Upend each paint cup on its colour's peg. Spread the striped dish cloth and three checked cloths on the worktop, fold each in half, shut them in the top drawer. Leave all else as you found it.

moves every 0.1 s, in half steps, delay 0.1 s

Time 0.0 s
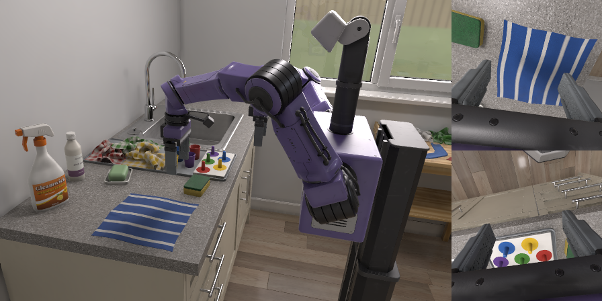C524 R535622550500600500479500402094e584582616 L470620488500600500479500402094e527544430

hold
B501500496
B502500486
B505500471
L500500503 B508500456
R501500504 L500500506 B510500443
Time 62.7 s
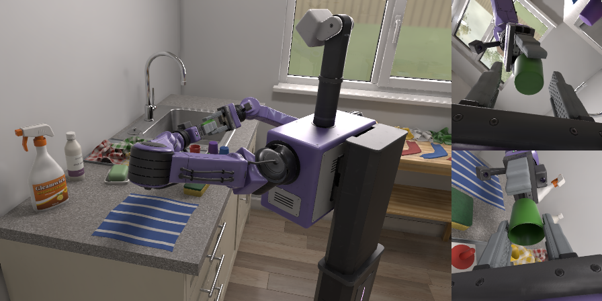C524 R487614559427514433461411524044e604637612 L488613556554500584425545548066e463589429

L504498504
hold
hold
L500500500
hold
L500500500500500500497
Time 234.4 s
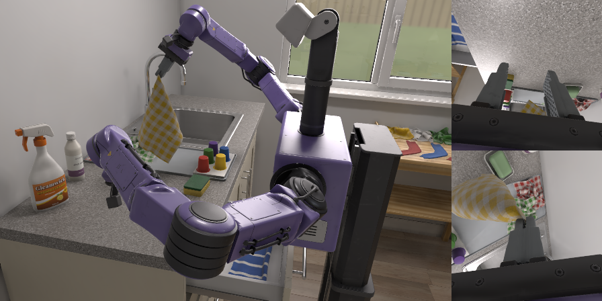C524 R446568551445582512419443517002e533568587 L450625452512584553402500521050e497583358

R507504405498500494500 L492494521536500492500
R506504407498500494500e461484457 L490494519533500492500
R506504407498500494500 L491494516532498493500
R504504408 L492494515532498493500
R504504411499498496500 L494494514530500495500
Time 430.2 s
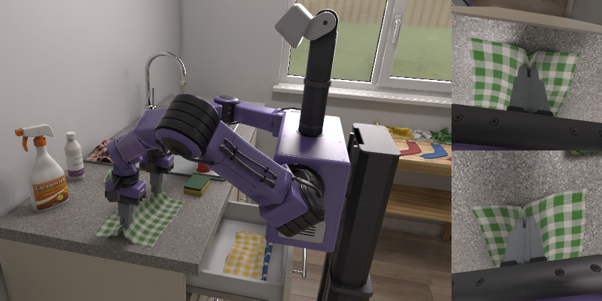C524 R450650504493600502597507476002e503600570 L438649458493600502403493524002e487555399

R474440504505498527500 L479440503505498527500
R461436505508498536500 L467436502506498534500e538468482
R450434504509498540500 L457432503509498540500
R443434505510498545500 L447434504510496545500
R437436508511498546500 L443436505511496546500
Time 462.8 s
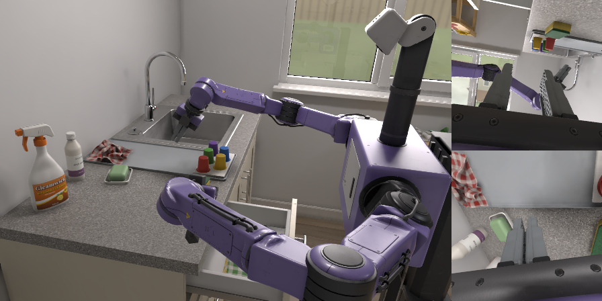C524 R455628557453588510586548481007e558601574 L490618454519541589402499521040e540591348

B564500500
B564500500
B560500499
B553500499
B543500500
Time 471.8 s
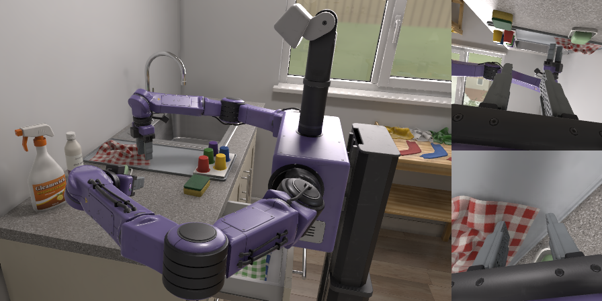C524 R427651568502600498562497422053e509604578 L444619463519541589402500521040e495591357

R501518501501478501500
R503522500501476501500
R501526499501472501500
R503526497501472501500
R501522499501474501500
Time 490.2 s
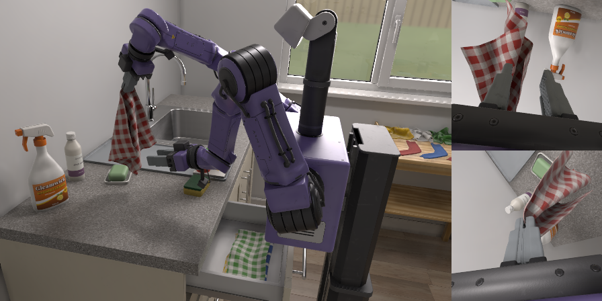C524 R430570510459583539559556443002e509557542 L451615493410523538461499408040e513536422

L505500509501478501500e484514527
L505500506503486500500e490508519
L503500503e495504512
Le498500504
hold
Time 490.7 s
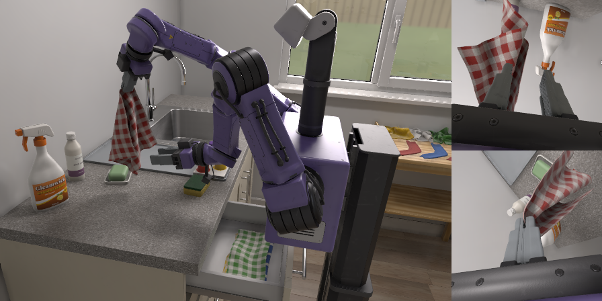C524 R430569510461583541557556440002e508557540 L452615494406522527472500404040e510538427

hold
hold
hold
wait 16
L487502503499498501485
L470502508499496501500
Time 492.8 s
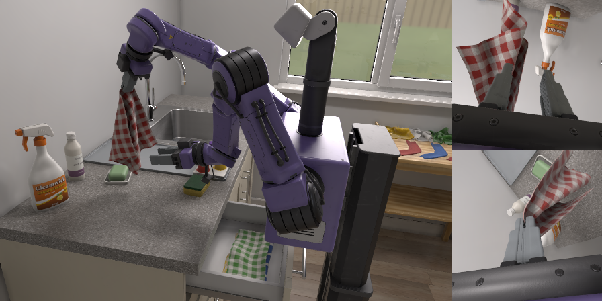C524 R430569510461583541557556440002e508557540 L452615494406522527472500404040e510538427

L448504514500494500500
L435506517500494500500
L425508518500492500500
L425508518
L434504516500494500500
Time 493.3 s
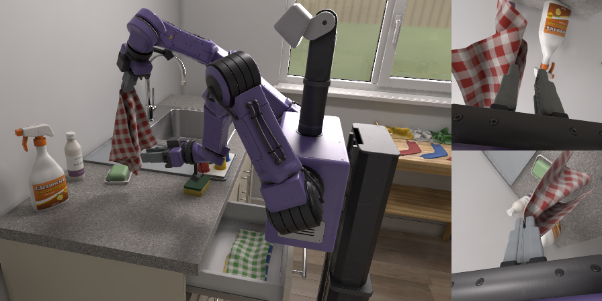C524 R430569510461583541557556440002e508557540 L442616497405522524476500403025e506541430

L447504512500494500500
L467502508
hold
hold
hold
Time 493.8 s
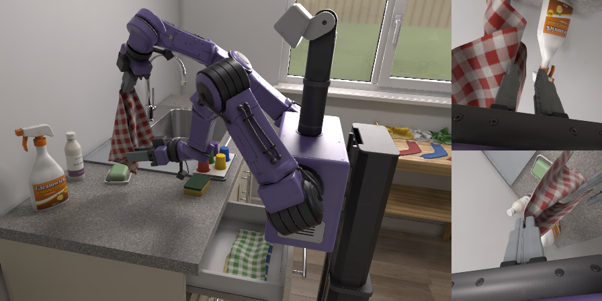C524 R430570510461583541557556440002e508557540 L432617499404522520480500402025e501545433

hold
hold
hold
hold
hold
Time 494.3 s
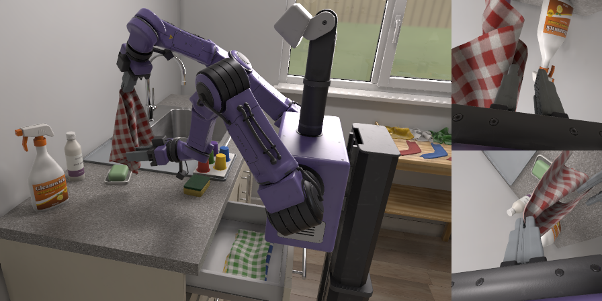C524 R430569510461583541557556440002e508557540 L432617499404522520480500402025e501545433

hold
hold
hold
hold
hold
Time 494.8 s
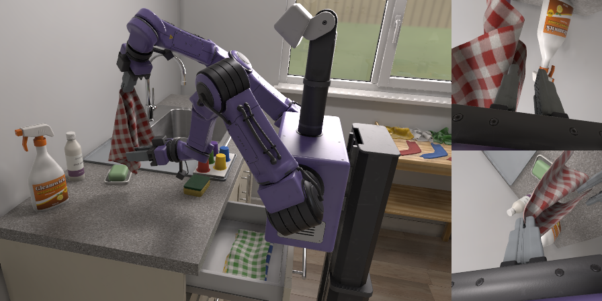C524 R430569510461583541557556440002e508557540 L432617499404522520480500402025e501545433

hold
hold
hold
hold
hold
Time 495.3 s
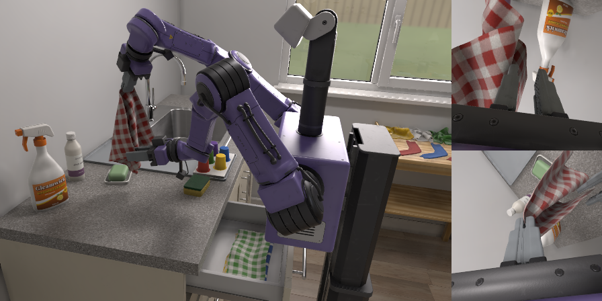C524 R430569510461583541557556440002e508557540 L432617499404522520480500402025e501545433

hold
hold
hold
L500500500500500500475
hold
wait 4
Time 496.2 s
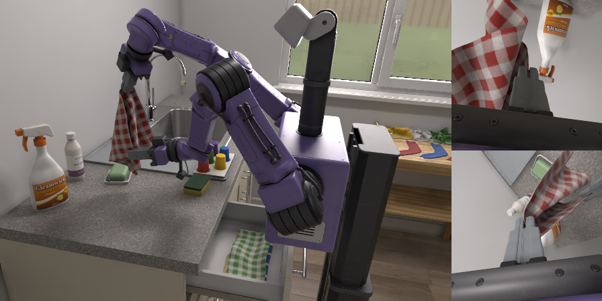C524 R430569510461583541557556440002e508557540 L432617499404522520480500402002e501545433

hold
hold
R500502500500498500500 L499498496500510500500
R499502499500496500500 L498496491499518499500
R499504499499492501500 L497496484499528499500
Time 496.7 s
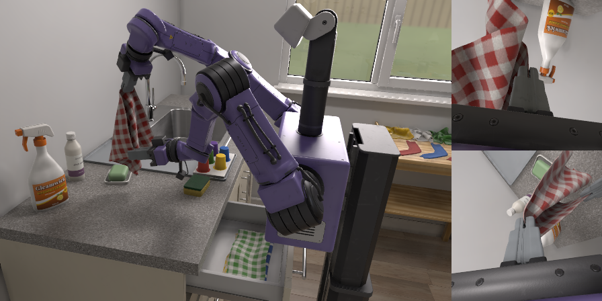C524 R430570510461583540557556440002e508557540 L432617499405522522477500403002e501545432

R497504497499490501500 L498496480497534497500
R499506499497488503500 L499496474497540497500
R499506499497486503500 L502494472499542496500e480504384
R499506501497486503500 L501494467499546496500
R497508500497484503500 L501492465499548496500
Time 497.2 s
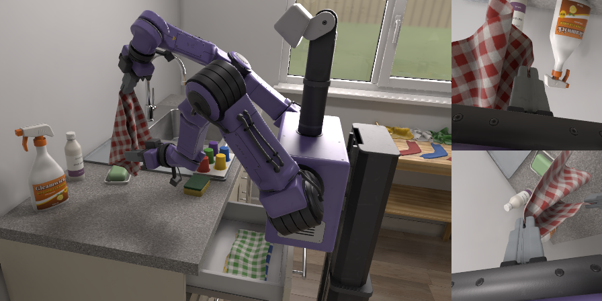C524 R430571509456582536561557444002e508559544 L431616495414524545453499411002e498543416

R497508500497484503500 L502492463497550497500
R497508497497484503500 L502492463496548496500
R497508500497484503500 L504492465496548496500
R499508499496484501500 L502492466496546496500
R499508501494484502500 L499490469495546497500
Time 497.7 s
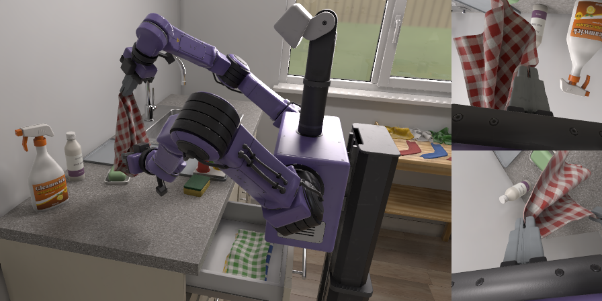C524 R429572509451582529566557451002e507561550 L432614488435528571426499432002e496550388

R497510500494484502500 L495488470492544497500
R496510501494484502500 L491488468489542499500
R497510500491482502500 L486488469486542499500
R496510501491482502500 L483486469486542499500
R497510500491482502500 L482486468486542499500
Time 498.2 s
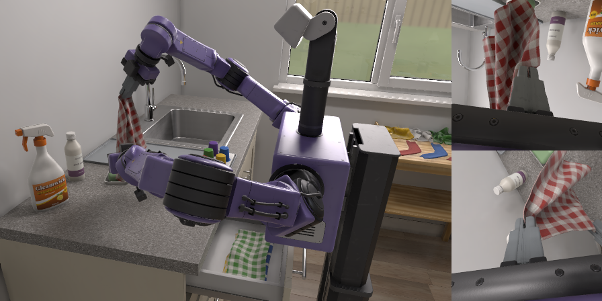C524 R429574509447582519571556456002e507565556 L430612481460534585409497458002e495567368

R496510501491482502500 L482484468486542499500
R497510500493482504500 L482482471486542499500
R497510500493482504500 L485480474487542498500
R496510501491482502500 L487480477486540499500
R496510501491482502500 L487480477481532503500
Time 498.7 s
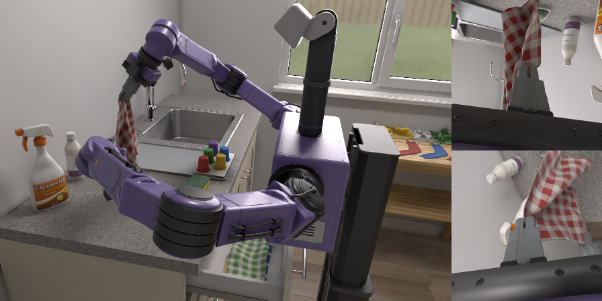C524 R428577509443582507574555462002e506571562 L426608475486543589401495486002e491579364

R496512501490482501500 L486480478474522510500
R496512501490482501500 L484480479469516514500
R496514501489484502500 L486480481468512515500
R494514500489484502500 L486478481468510515500
R493514501489484502500 L484478479468510515500
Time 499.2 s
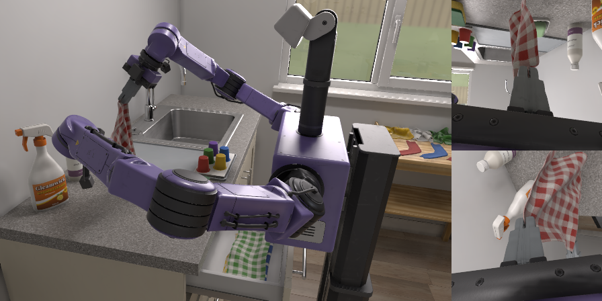C524 R427579509442581494578554468002e506576566 L423604471495558581401487503002e488575369

R494514500489482499500 L484478479466510516500
R494514500489482499500 L483478481466510516500
R494514500490484501500 L484478482468510518500
R494514500490484501500 L484478485469508517500
R493516501490486501500 L482478486469502519500
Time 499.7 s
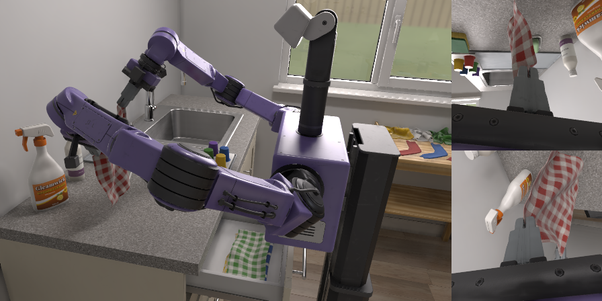C524 R425582509443580481581552473002e506583570 L420600467492575566404478514002e488567376

R493518501489486499500 L484478488470496521500
R493522501489488499500 L481478488469492525500
R493522501489488499500 L481478490469490525500
R493524501489488499500 L481478490469488525500
R492522499490488501500 L481478490469488525500
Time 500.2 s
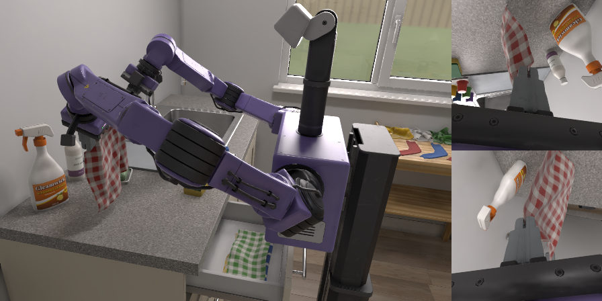C524 R424586509445578470584550477002e506589572 L416595464478585548407466517002e490559382

R490522501490488501500 L481480490472488525500
R492520499490490501500 L484480491473490524500
R494516500492490499500 L486484491476492521500
R497514500493492498500 L488486492481492517500
L493492495487494512500
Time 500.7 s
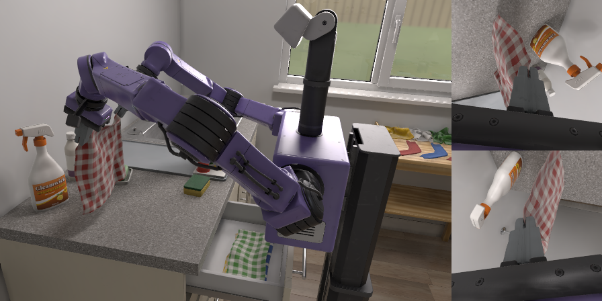C524 R422590509448576460585548480002e506595574 L412591462461587529413455518002e494552388

hold
L499498499
R499500499
hold
hold
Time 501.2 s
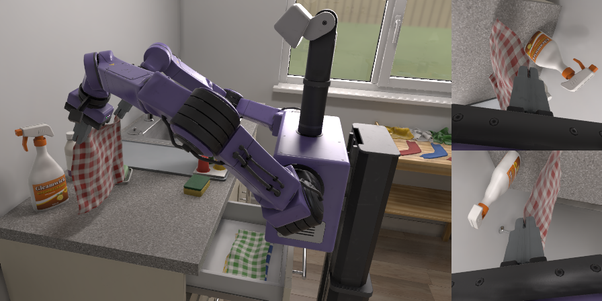C524 R422591509449575458586548481002e506596574 L411591462457587524414452518002e495550390

hold
hold
hold
hold
hold
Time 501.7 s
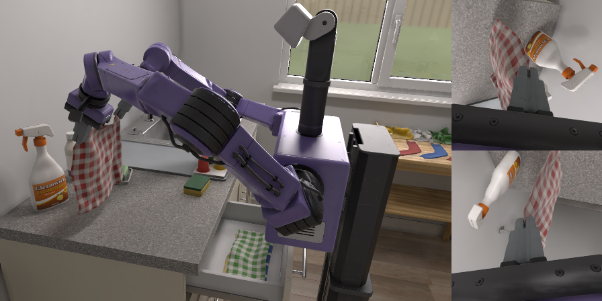C524 R422591509449575458586548481002e506596574 L411591462457587525414452518002e495550390

hold
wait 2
R493504501501498507500 L491506502500500506500e496506496
R483510502502498511500 L481512503499500511500
R470518505503498519500e499530501 L469520504500500518500
R461522508504500523500 L460524503501498523500
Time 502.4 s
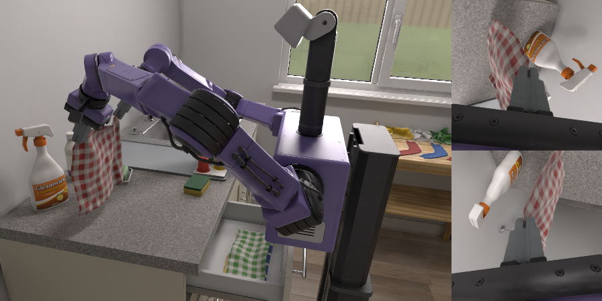C524 R421592509447574458585550482002e506597574 L410591462455586524415450518002e495550390

R456526507504500526500 L456526504501498526500
R456526507504500526500 L456526504501498526500
R460522506504498523500 L461522505501498526500
R468518507504498520500 L469518504503498521500
R480510504 L480510502502498514500
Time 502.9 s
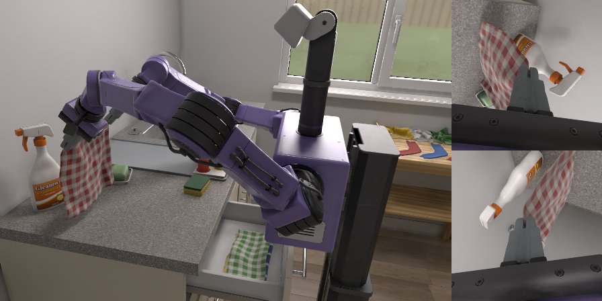C524 R412596511436566460575564484002e506604574 L402597463441577524424437517002e494551390

R491504502501500507500 L490504501
hold
hold
R500500500
hold
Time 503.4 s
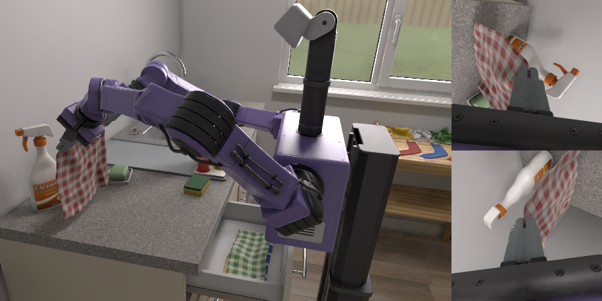C524 R410598511432562461572568485002e506606575 L399598463436573525428432516002e494551391

hold
hold
hold
hold
R504510499501500504500 L504510499500500503500
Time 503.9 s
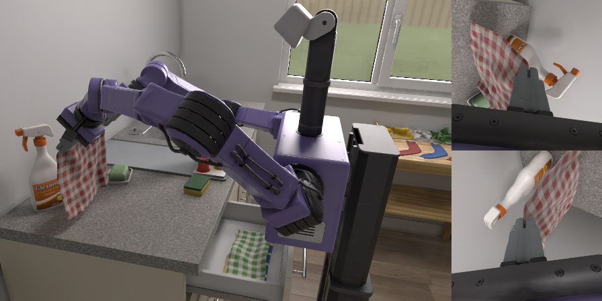C524 R410598512432562461572568485002e506606575 L399598463436573525428432516002e494551391

R509520498502500506500 L509520498500500506500
R514530498502502509500 L516530497501500510500
R519534497502502509500 L520532496
R524534494 L526532493501498507500e515494487
R529530493 L529528493e515494487
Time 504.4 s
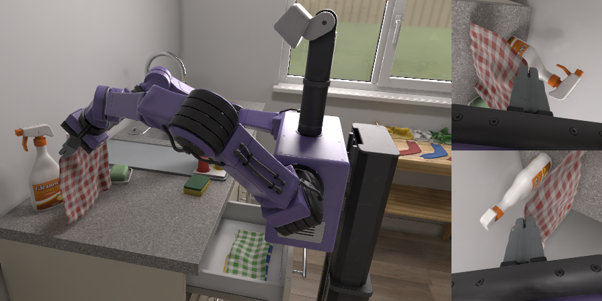C524 R411602511430560462569571485002e508609577 L401602463433570525431429516002e495550390

R532526493 L532526493
R533524492 L534524494500500500500
R534522494 L536522492
R537522494 L539522492
R539524492 L539524492
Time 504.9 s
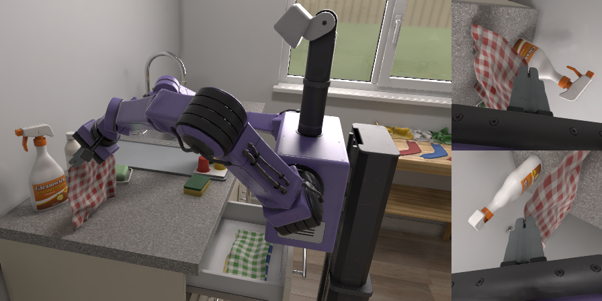C524 R418608510429559462568572485002e512614581 L407608461432569524432428515002e499548387

R540524491 L539526492
R540530491 L539528492
R542532493 L540532491
R543538491503502500500 L543536491e515496487
R545540490 L545540490
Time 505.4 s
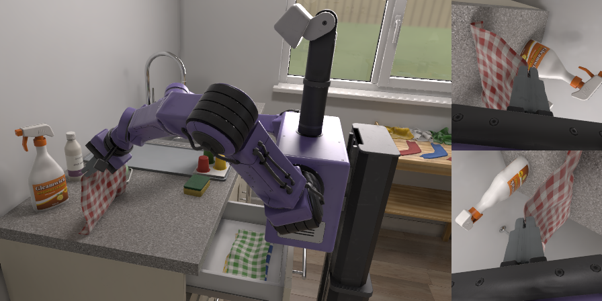C524 R426613508429559462568572485002e516617584 L415613460432569524432428515002e503546385

R545542490504502499500 L546542491
R545542490504502499500 L546542491
R545542490504504499500 L546544491
R546544491504504499500 L546544491
R545544490503504497500 L545544490499500499500
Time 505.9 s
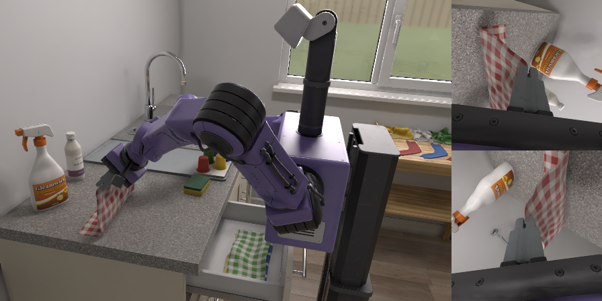C524 R435622506428560465568572486002e521620587 L425621458432569524432428515002e505545383

R545546490504504496500 L545546490
R545546490503504495500 L545546490499500496500
R546546491503504495500 L546548491
R546548491503504495500 L546548491499498496500
R546548491504504496500 L546548491499498496500e489512491
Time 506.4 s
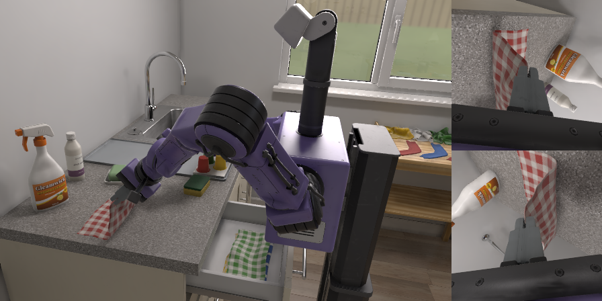C524 R444631504429563469569571485002e525622589 L434631456433570524431429515002e506546382

R545546490506506495500 L545546490496498496500e488512492
R545544490505506493500 L543544491498498494500e488512495
R542540490505506490500 L542540490496498493500
R540538491505506488500 L540538491496498490500
R539536492505506485500 L539534492495500488500
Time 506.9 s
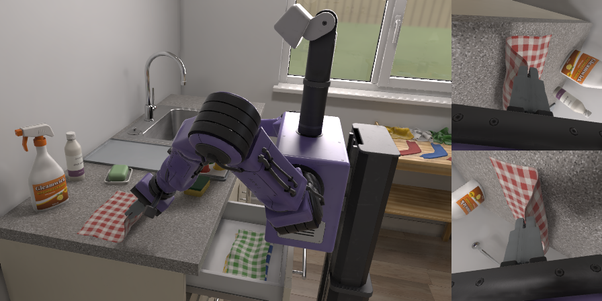C524 R453640502430567473571568485002e527624590 L443640454435573522428432515002e503548381

R537534494505506485500e492508491 L539534492494500487500
R537532491505506485500 L539532492495498486500
R537532491505506485500 L539532492495498486500
R536530492507506483500 L536532492495498486500
R534530494505506482500 L536532492494498484500
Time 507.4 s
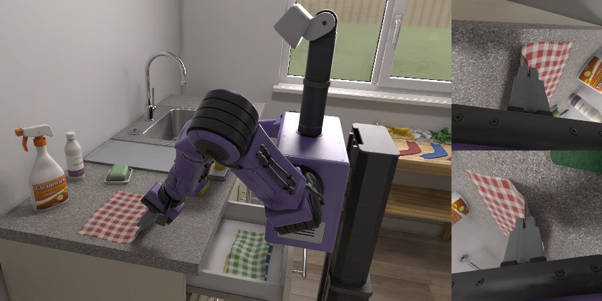C524 R461648500437574479577561483002e525626588 L451647452442579519422439517002e503548382

R534530494505506479500 L534532494494498481500
R536530492504506475500 L534530494494498478500
R536530492504506472500 L534530494493500477500
R534528494504504472500 L533528492492500475500
R530526495504504475500 L529526493493500477500
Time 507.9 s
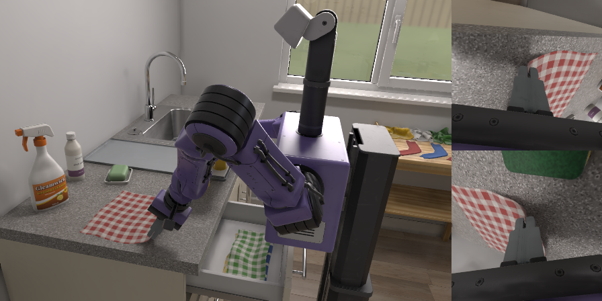C524 R468654499448584484585549482002e522625586 L458654450453587514415451518002e502547386

R526520496503502479500 L524520494494498478500
R516514497501502486500 L516512497
hold
hold
R501500499
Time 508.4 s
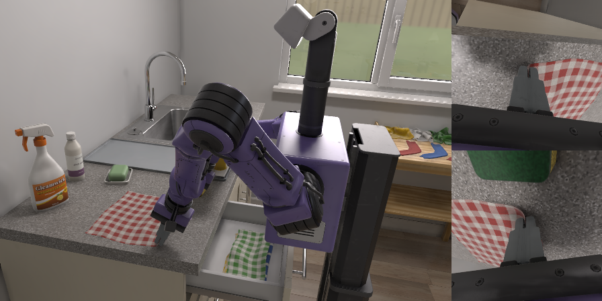C524 R473658498459590486591538481002e519625584 L462658449464593511409463519002e501547388

hold
hold
R503500500503502492514 L501500499496500493514
R503498500505504482500 L503500500494500484500
R504498502509506474500 L503500500490500477500
R506498500510506469500 L506500500490500474500
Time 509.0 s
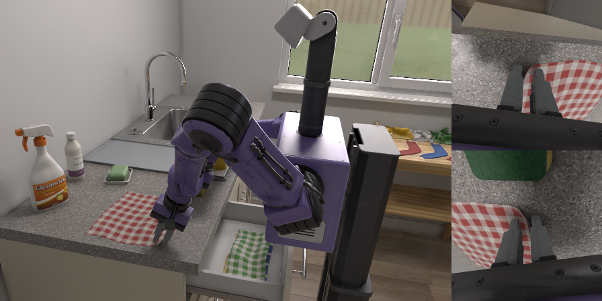C524 R473658498465593488592533480016e518625583 L463658449469595508408468520016e500547388

R515498502510504469500 L513500497492500473500
R527498503509504471500 L524500494494500476500
R539500505509502474500 L535500491496500477500
R548500508508502476500 L540500488496500480500e496512480
R546500510508502479500 L540500488496500480500e497512481
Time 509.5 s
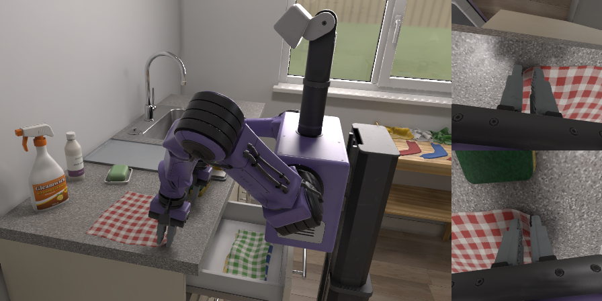C524 R478658498484599496597514479016e513621579 L467658448486599503403485521016e498550386

R539496508507502481500 L535496491497500481500e498510483
R522480504504500483500 L520480496497500484500e505506485
R507460502504500486500 L506460500498500489500e512500484
R492442499502500487500 L496442504498500491500e516496485
R483438499502500490536 L487438506498500491536
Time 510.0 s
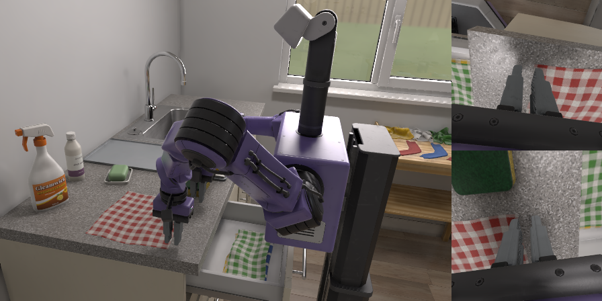C524 R484654500496600499598503479016e511618578 L472654447497600501402497522016e498551382

R469452501 L471452510
R453472504 L455472516
R433488509 L435490520
R421496511 L421496525
R411496512 L410496529
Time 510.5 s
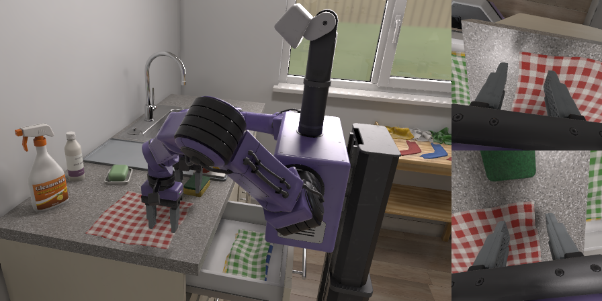C524 R475646500500600500598500479052e507611576 L464646450500600500402500522052e498551383

R409496512 L406496530
R409496512 L408496529e455526540
R414498512 L413498526
R427498511 L425500521
R443500508 L440500516
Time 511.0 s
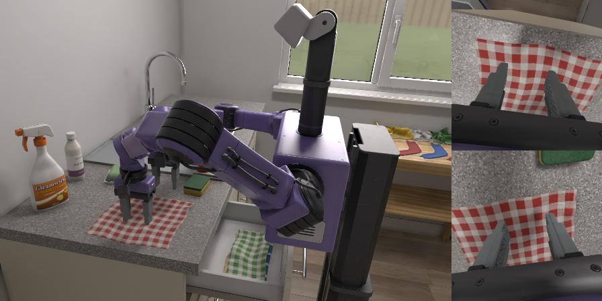C524 R457646503501600500598499479052e504608571 L445646456501600500402501522052e489555392

R464498505 L462498512
hold
hold
L500500500
hold
